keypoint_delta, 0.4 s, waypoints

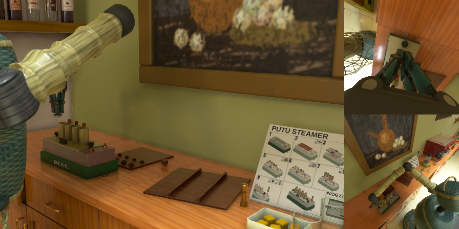R -515 298 1686, -1 100 0, 68 1 74, 8. Base. Camera 536, 0 19 98, 100 -1 0

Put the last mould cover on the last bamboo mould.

R500504500503500504497500497 B500500500
